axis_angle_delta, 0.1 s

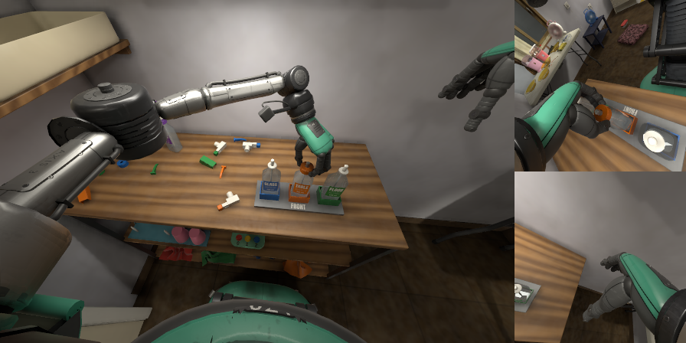R 477 -351 355, 0 0 -100, 98 -18 0, 96, tips 15 -12 123, 21 106 124, 4 106 125, -13 107 122, -28 104 102. L 451 -93 173, 0 0 -100, 64 77 0, 29, tips 15 -24 124, 24 -68 125, 6 -68 125, -10 -43 56, -22 -41 51. Base. Camera 127 9 545, 62 8 -78, 11 -99 -1

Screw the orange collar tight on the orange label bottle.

right position: 0.0 0.0 0.0; thumb: 0.0 0.0 0.0
left position: 0.1 0.0 0.0; rotation: 0.00 -0.02 -1.00 26.5; gripper: 1.4; thumb: 0.0 -1.6 -0.4; index: -0.1 0.8 -0.2; middle: 0.0 0.7 -0.2; ring: 0.0 0.0 0.0; little: 0.0 0.0 0.0
base: 0.0 0.0 0.0
